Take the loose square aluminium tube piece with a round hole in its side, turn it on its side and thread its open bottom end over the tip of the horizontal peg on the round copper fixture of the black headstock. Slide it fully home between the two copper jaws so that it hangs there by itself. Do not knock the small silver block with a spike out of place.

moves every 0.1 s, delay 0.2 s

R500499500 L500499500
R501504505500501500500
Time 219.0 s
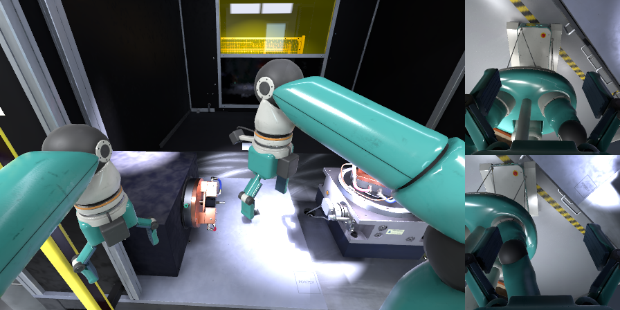C528 R515569327500600500572500569096e560541280 L447587308500600500573500569096e449549239

R502511514500502500497
R503520525501503500500
R503527534502505500500
R504530538502506501500
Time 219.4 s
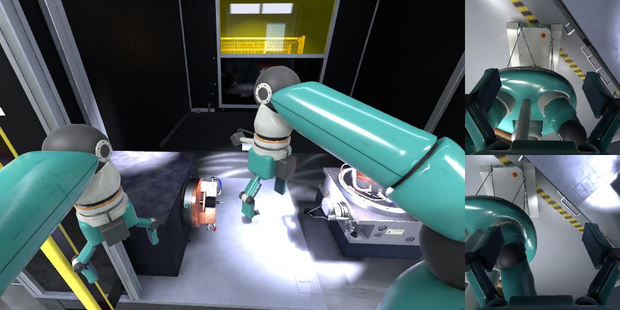C528 R515572332500600500574500567093e559540280 L447587308500600500573500569096e449549239

R504530539501507501496
R504530539502507500500
R504531540502506500500
R504531540502506501500
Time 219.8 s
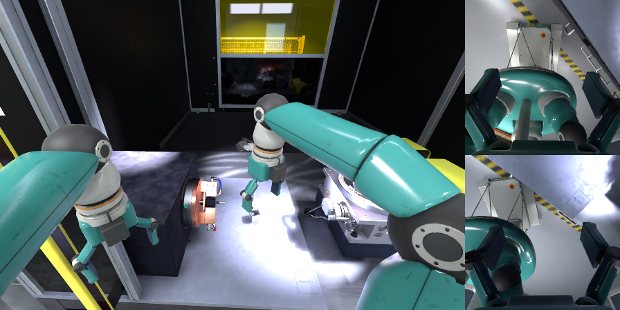C528 R517586349499600501580500560089e554541286 L447587308500600500573500569096e449549239

R504531540502506501497
R504531539502507500500
R504531539502507500500
R504531539503506501500
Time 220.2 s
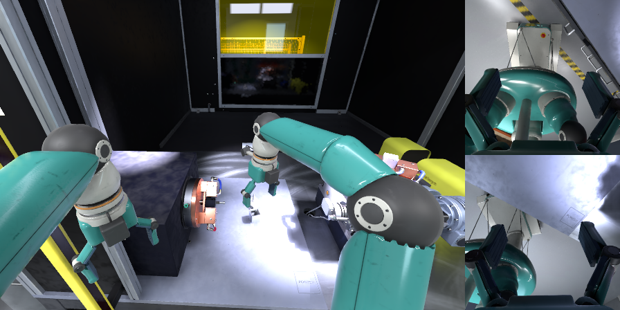C528 R518600366498600502585500552086e548544297 L447587308500600500573500569096e449549239

R504531539503506501496
R503532538502507500500
R503533538502507500500
R503534537502506501500
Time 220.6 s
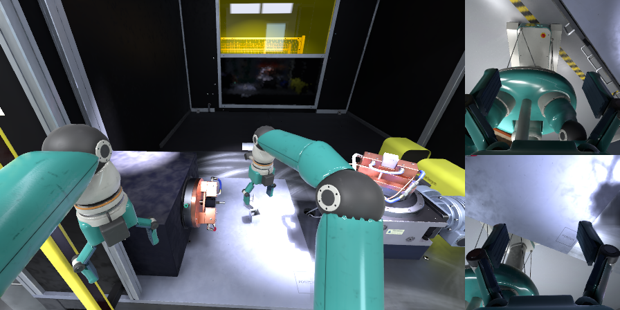C528 R520615383498600505590500544082e544550310 L447587308500600500573500569096e449549239

R503534536502506501497
R503535535502507500500
R503537534502507500500
R502539532502506501500
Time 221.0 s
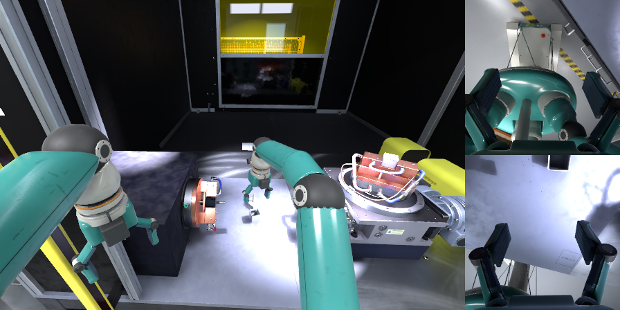C528 R521630399497600507594500535079e540562324 L447587308500600500573500569096e449549239

R502541530502506501497
R502538523502505500500
R500532516502504500500
R499523510
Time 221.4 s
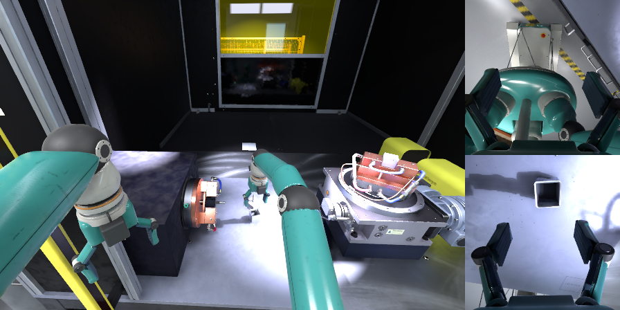C528 R522648413497600508597500526076e537579337 L447587308500600500573500569096e449549239

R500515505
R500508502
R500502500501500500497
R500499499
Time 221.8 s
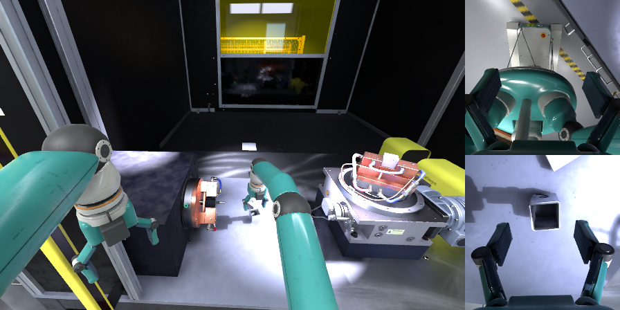C528 R522658417498600509597500523076e535588341 L447587308500600500573500569096e449549239

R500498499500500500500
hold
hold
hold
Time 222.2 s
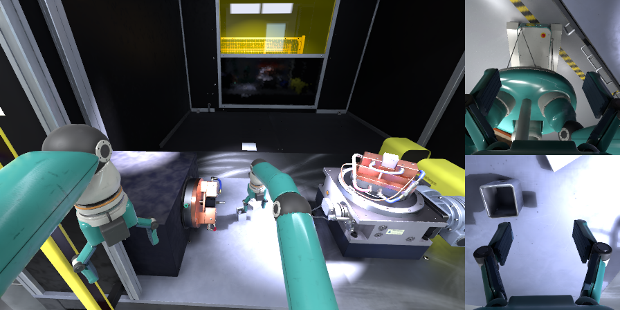C528 R522659417498599510597500523073e535588341 L447587308500600500573500569096e449549239

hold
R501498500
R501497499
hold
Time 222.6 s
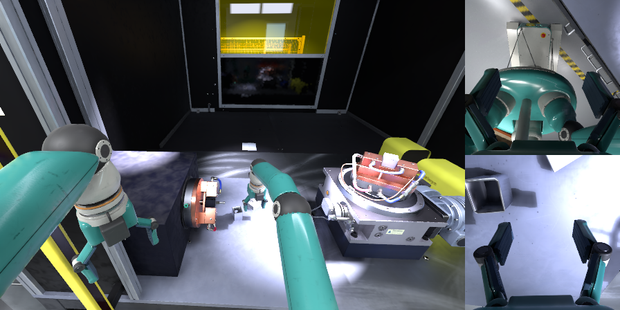C528 R522659417498599510597500523073e535588341 L447587308500600500573500569096e449549239

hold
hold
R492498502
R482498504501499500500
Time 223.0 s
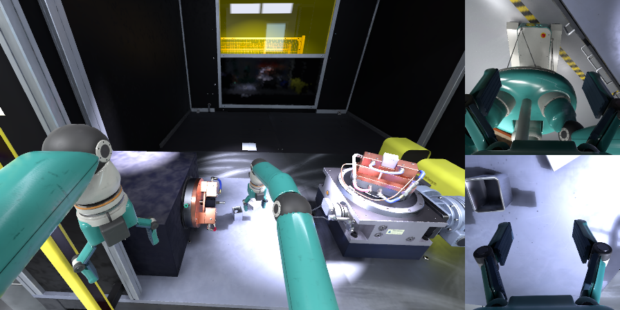C528 R522658416498599510597500523073e535588341 L447587308500600500573500569096e449549239

R472497505502499501500
R467496506503500501500
R470499505503500501500
R477501503
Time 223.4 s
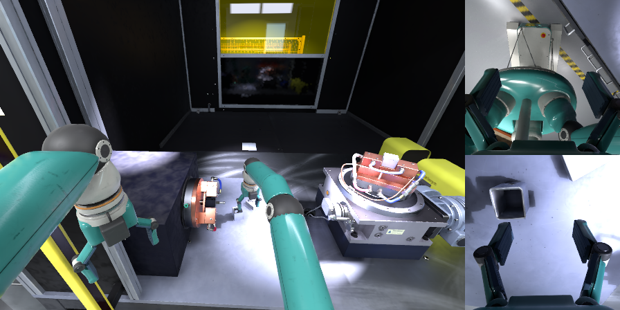C528 R513657418497599512597500524073e531590341 L447587308500600500573500569096e449549239

R484502502501500500500
R489501501501500500500
R495500500
hold
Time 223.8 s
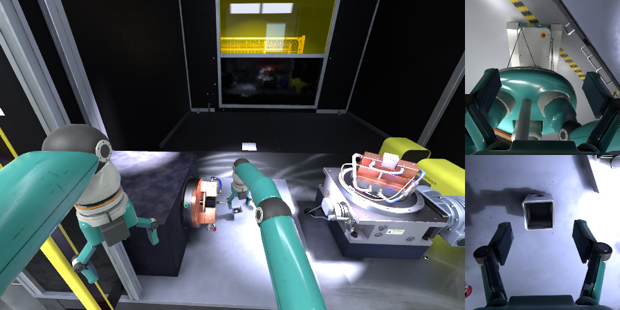C528 R503659419497599514597500524073e525594342 L447587308500600500573500569096e449549239

hold
hold
R500505501
R500513502
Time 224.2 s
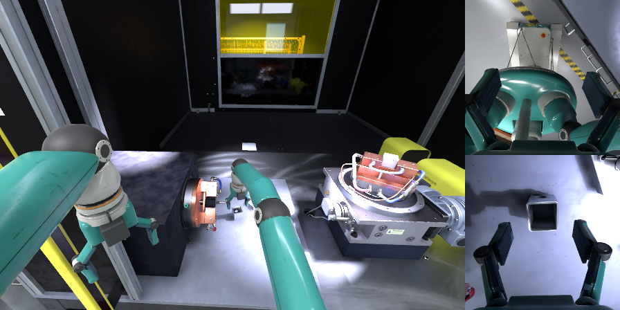C528 R502659419496599514597500524073e524594342 L447587308500600500573500569096e449549239

R500521502
R500524503
R500521503
R500515502
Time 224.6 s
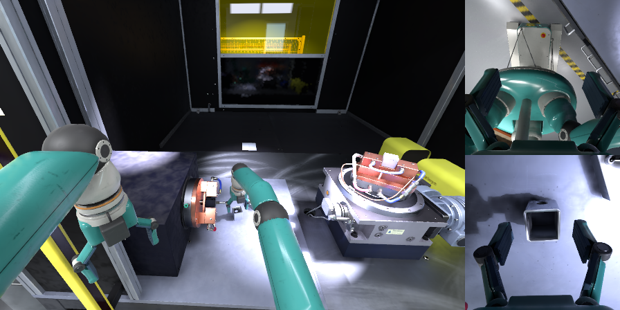C528 R502666420496599514597500524073e523598343 L447587308500600500573500569096e449549239

R500510501
R500505501
R500502500
hold
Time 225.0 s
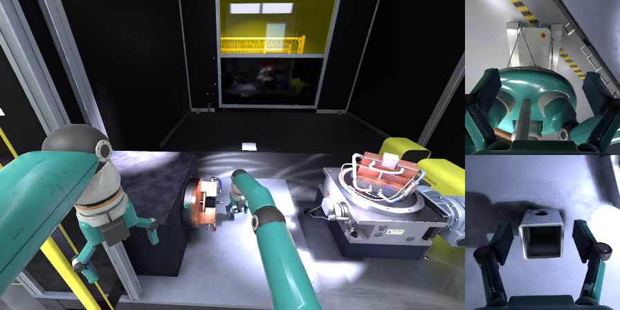C528 R502673421496599514597500524073e523604344 L447587308500600500573500569096e449549239

hold
R500498500500500500460
R500498500500500500460
R500499500500500500460
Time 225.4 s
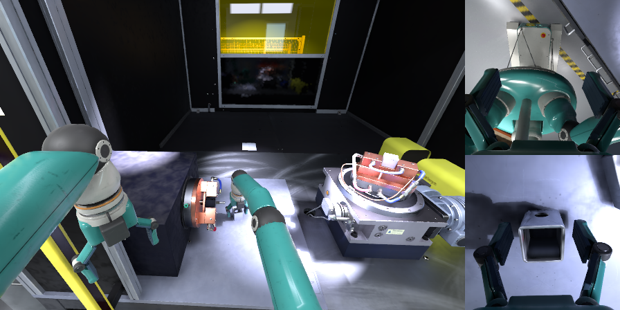C528 R502673421496599514597500524073e523604344 L447587308500600500573500569096e449549239

hold
R501498499500500500460
R501498499500500500460
R500498499500500500460
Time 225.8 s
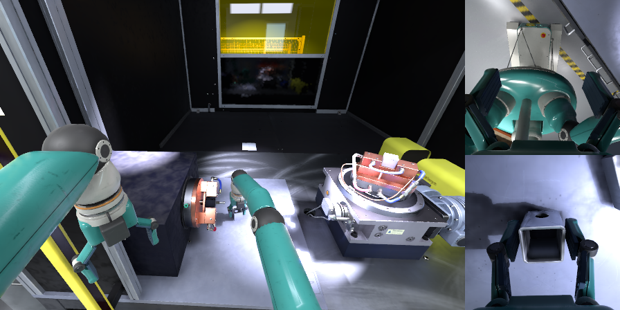C528 R502673422496599514597500524047e522605344 L447587308500600500573500569096e449549239

R500499500500500500490
R500498500501500500490
R501498499501500500490
R500498499500500500500
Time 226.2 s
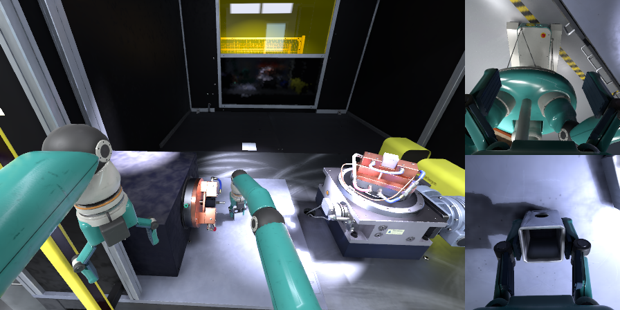C528 R502673422496599514597500524043e522605344 L447587308500600500573500569096e449549239

R500499500
hold
hold
hold
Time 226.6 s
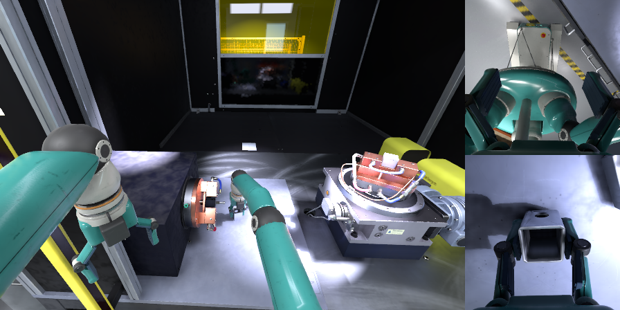C528 R502673421497599514597500524043e523604344 L447587308500600500573500569096e449549239

R500491499501499504500
R500484498503498509500
R501480497505497513500
R500481495505495515500
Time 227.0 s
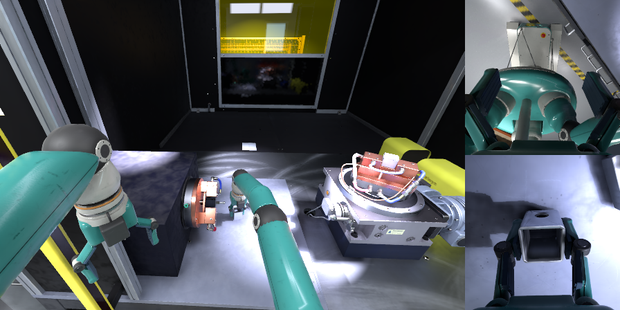C528 R502671421492598516597504525043e524602344 L447587308500600500573500569096e449549239

R499482495505495517500
R499484494505495518500
R500484493506495518500
R500483493506495517500 L501498499
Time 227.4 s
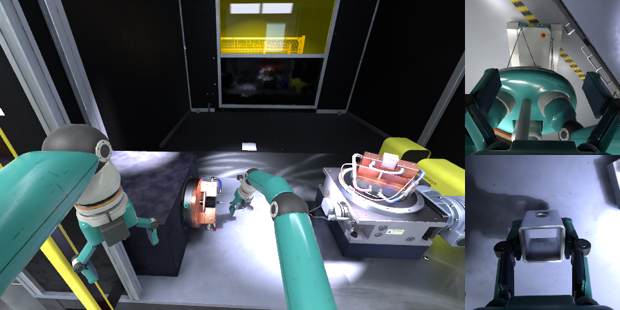C528 R501664420469592522592524532043e534588341 L447587308500600500573500569096e449549239

R500483492505495517500
R500484492505495517500
R500485491506496517500
R500484491506495517500
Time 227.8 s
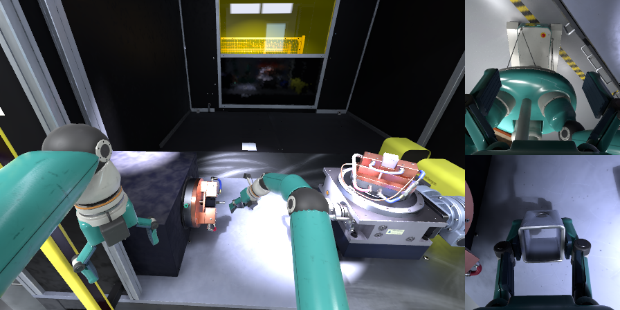C528 R501657416444579525580543541043e543581337 L447587308500600500573500569096e449549239

R500484491506495518500
R500485490505495518500
R499485490505495517500
R499485489506495517500
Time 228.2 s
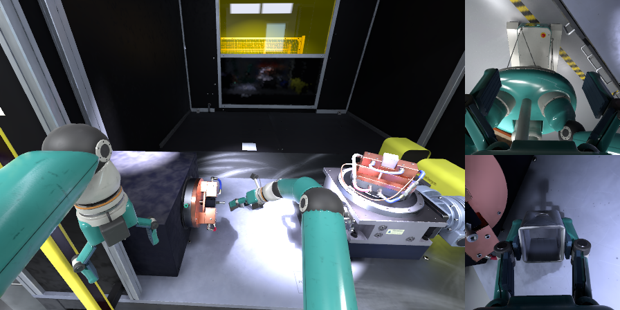C528 R501651412424560527564558550043e549579335 L447587308500600500573500569096e449549239

R499485489506495517500
R500486489506495517500
R499486489506495517500
R499486489505496517500
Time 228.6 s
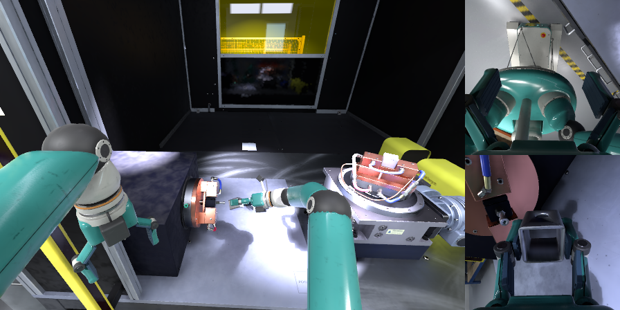C528 R501645408410536525543567560043e554581335 L447587308500600500573500569096e449549239

R498488490505496515500
R497490491504496513500
R496493494503497510500
R497496496502498506500
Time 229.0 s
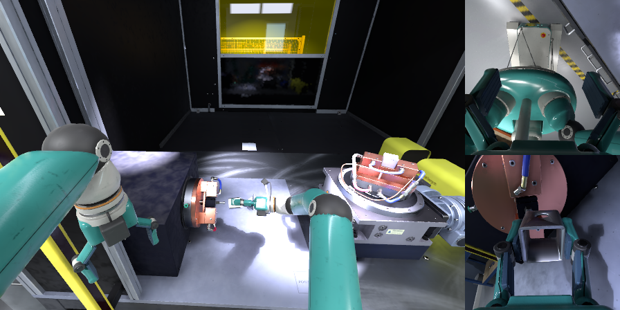C528 R500640404403512521523571567043e557585337 L447587308500600500573500569096e449549239

R498497498501499503500
hold
hold
hold
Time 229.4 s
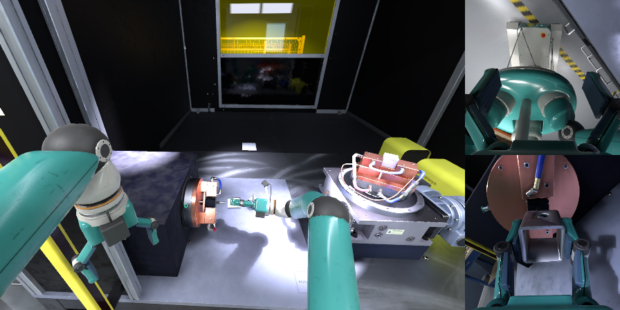C528 R499639402402503518515571569043e557588338 L447587308500600500573500569096e449549239

R493498499
R485497499
R481497500
R481499500
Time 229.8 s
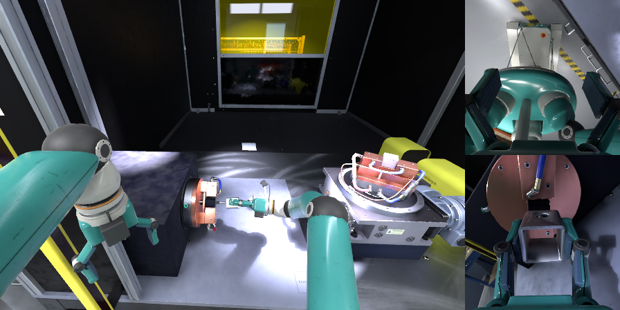C528 R497638402402503518515571569043e556588338 L447587308500600500573500569096e449549239

R484499500
R487498500
R491498500
R495499500
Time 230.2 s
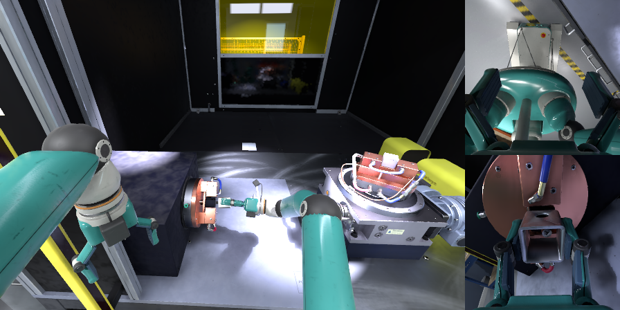C528 R489638402402504518515571569043e552587339 L447587308500600500573500569096e449549239

R498498501
R499497501
R499497501
R498497500
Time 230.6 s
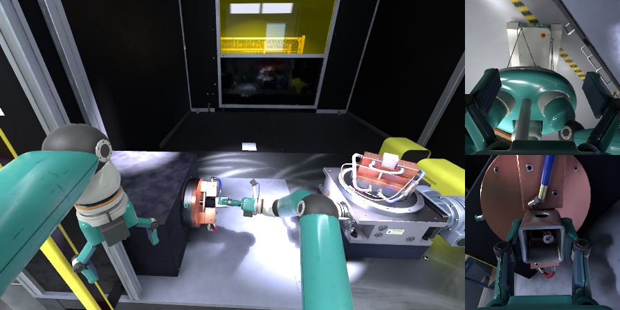C528 R487638403402504518515571569043e551587339 L447587308500600500573500569096e449549239

R498498501500500500500
R498498501
R497499502
R497500503
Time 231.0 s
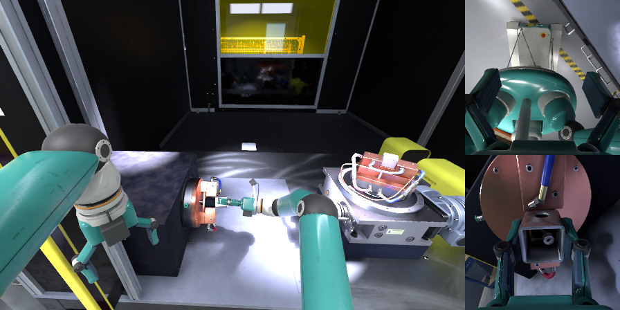C528 R486638403402504518516571569043e550587339 L447587308500600500573500569096e448549239

R499500502
R499499502
R498499502501500501500
R496499502501499503500
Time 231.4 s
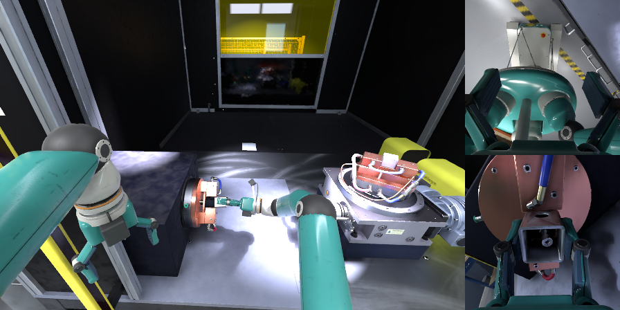C528 R485639403402504518515571569043e550588340 L447587308500600500573500569096e449549239

R495500501500498505500
R494500501501498505500
R495499501501499503500
hold
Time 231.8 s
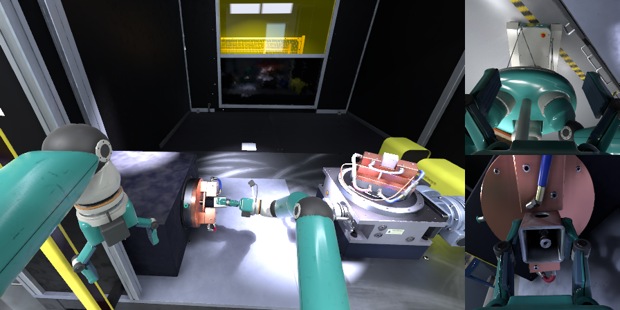C528 R484639403401498515509572569043e549591341 L447587308500600500573500569096e449549239

hold
hold
R497499500501500502500
R494499500501500504500
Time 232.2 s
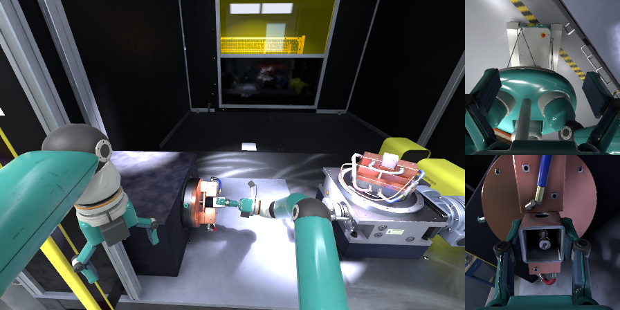C528 R484639403401496515508572569043e548593342 L447587308500600500573500569096e449549239

R491499500501499504500
R490499500500499504500
R488498500
R487498500
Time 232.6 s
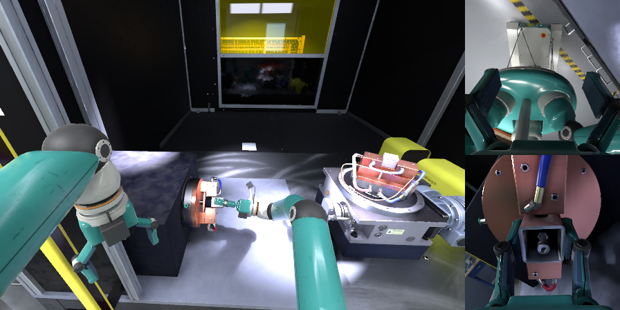C528 R481639403401491514503572569043e547595342 L447587308500600500573500569096e449549239

R488498500
R491498500
R493498500
R495498500
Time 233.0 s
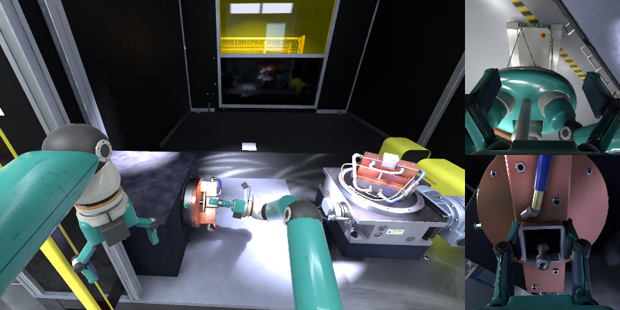C528 R476639403401490514502572569043e544596343 L447587308500600500573500569096e449549239

hold
hold
hold
R498498499501501500521
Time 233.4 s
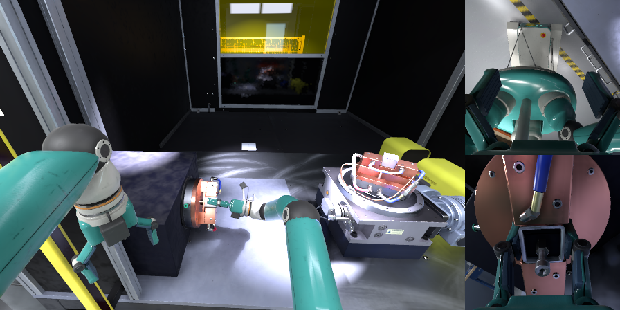C528 R475639404401490514502572569043e543597343 L447587308500600500573500569096e448549239

hold
R497498500500500500500
hold
hold
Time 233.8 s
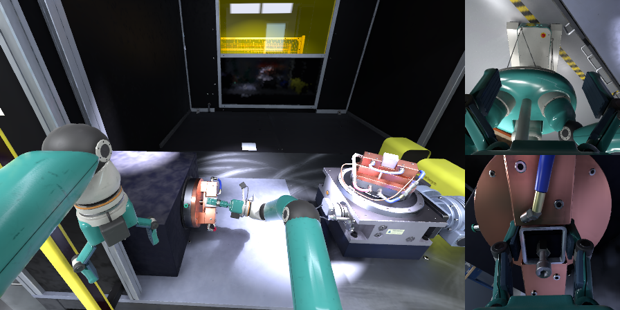C528 R474639403402490514502572570052e543596343 L447587308500600500573500569096e449549239

hold
R506498499500500500506
R514499499
R525499498
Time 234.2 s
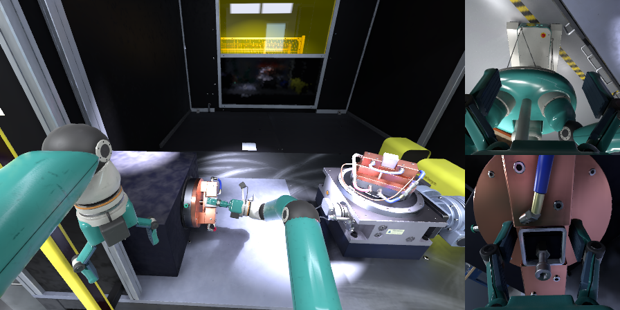C528 R474639404401490514502572569065e543597343 L447587308500600500573500569096e449549239

R537498497
R544495497
R544491497
R537487498
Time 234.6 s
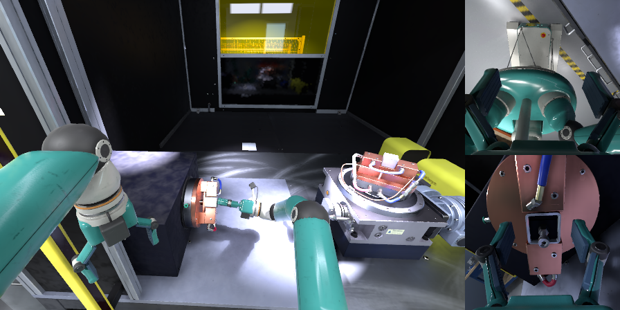C528 R487639403402490514503572569070e549596342 L447587308500600500573500569096e449549239

R526484498
R516483499
R508486499
R504490500
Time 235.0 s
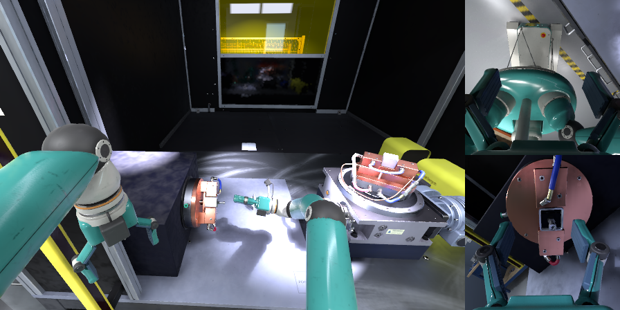C528 R501634403401490514503572569070e557593340 L447587308500600500573500569096e449549239

hold
hold
hold
hold
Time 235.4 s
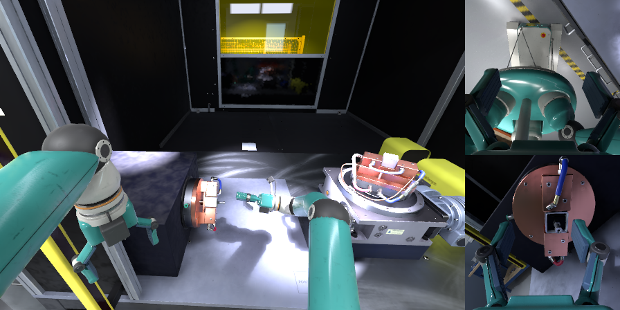C528 R503631403401490514502572569070e558591339 L447587308500600500573500569096e449549239

hold
hold
hold
hold
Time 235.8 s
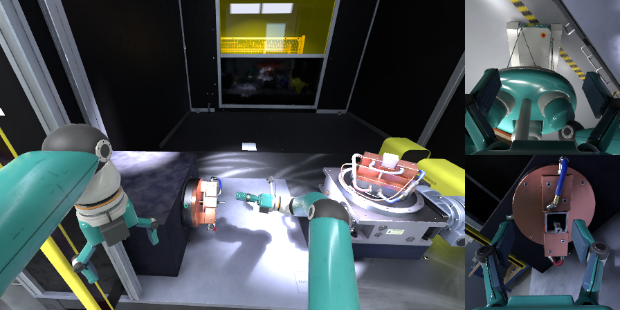C528 R503631403401490514502572569070e558591339 L447587308500600500573500569096e449549239

hold
hold
hold
hold
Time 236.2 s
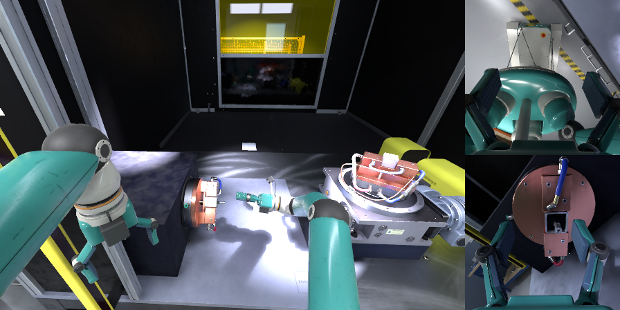C528 R503631403401490514502572569070e558591339 L447587308500600500573500569096e449549239

done
